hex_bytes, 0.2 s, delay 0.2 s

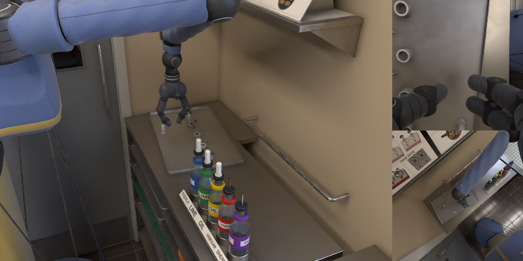R -97 764 1407, -1 100 0, -97 -1 -25, 23, tips 0 -24 177, 15 22 178, -15 22 178. Base. Camera 919, 0 50 86, 100 0 0

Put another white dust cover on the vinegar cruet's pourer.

5E28288FC81081B7EED91800800800800800800800800800800800800
